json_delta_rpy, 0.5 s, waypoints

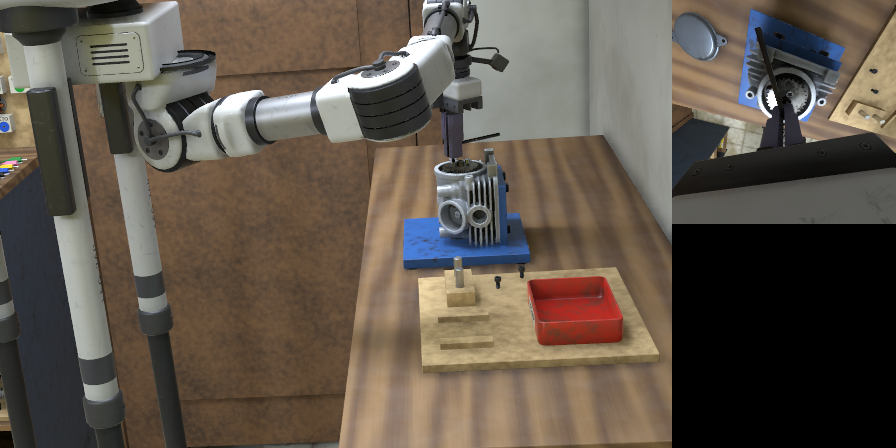R 639 190 167, 0 -1 -100, 53 -85 0, 4. Base. Camera 628 -1573 657, -10 94 -32, 99 8 -8

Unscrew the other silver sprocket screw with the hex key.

{"arm": {"position": {"x": -0.5, "y": 0.4, "z": -0.9}, "rotation": {"roll": 0.2, "pitch": 0.0, "yaw": 68.0}, "grip": 0.00}}
